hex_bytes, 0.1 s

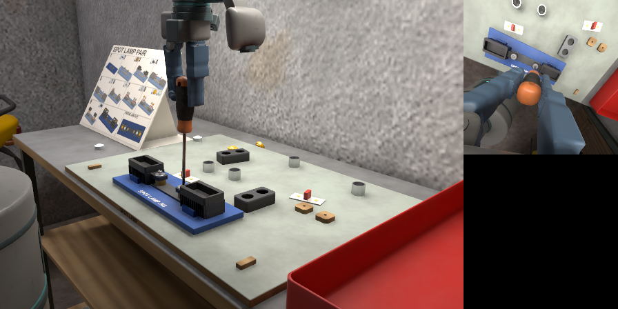R -67 141 769, 0 100 0, 73 0 -68, 31. Base. Camera 362, 0 30 95, 100 0 0

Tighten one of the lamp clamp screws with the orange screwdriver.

7FD7F87C28147F17CAC32800800800
